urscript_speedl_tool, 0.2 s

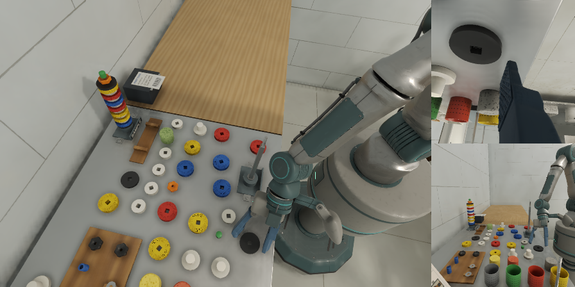R 159 678 118, -15 81 -56, 92 -9 -38, 72. Camera 714, 3 83 55, 100 -4 0

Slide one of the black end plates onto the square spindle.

speedl(in_tool([0.008, -0.016, 0.057, 0.00, 0.00, 0.00]), a=5)
rq_move(50)
